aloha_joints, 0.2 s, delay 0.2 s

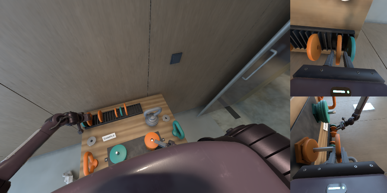R joints -15 50 -72 83 48 49 128, 243 -140 122, 65 76 1, 0 0 100, 14. L joints 34 47 -56 74 -38 -30 84, 578 316 94, 43 0 -90, 1 100 0, 30. Torso joints 925. Base. Camera 126 -23 822, 57 -19 -80, -31 -95 0
[0.600, 0.821, -0.977, 1.286, -0.666, -0.522, 1.464, 0.27, -0.256, 0.878, -1.261, 1.456, 0.833, 0.849, 2.238, 0.13, 0.925, 0.000, 0.000, 0.000]

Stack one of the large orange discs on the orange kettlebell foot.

[0.604, 0.790, -0.989, 1.228, -0.636, -0.507, 1.432, 0.27, -0.260, 0.855, -1.251, 1.426, 0.841, 0.873, 2.248, 0.00, 0.925, 0.000, 0.000, 0.000]
